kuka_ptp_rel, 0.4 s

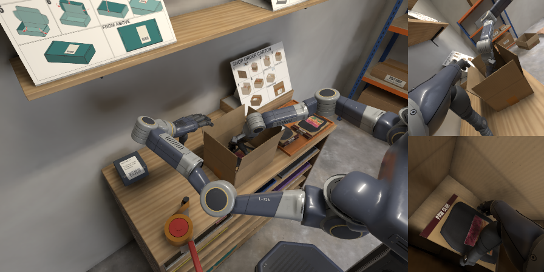R joints 2 79 -97 60 66 -70 64, 555 39 54, -30 -1 -95, 95 1 -30, 96, tips 15 -20 119, 21 111 122, 4 110 124, -12 110 120, -28 104 102. L joints 36 85 -51 28 113 -108 -87, 587 271 282, 0 -37 -93, 0 93 -37, 96, tips 15 36 106, 21 -129 107, 4 -130 108, -12 -131 104, -31 -125 83. Torso joints 600. Base. Camera 74 647 932, 55 -45 -70, -63 -78 0

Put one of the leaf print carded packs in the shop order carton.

R: PTP_REL {A1 -0.30, A2 -1.32, A3 -0.32, A4 -0.96, A5 -0.89, A6 1.07, A7 -0.05}
L: PTP_REL {A1 -0.10, A2 0.07, A3 -0.02, A4 -0.27, A5 -0.02, A6 -0.05, A7 -0.13}
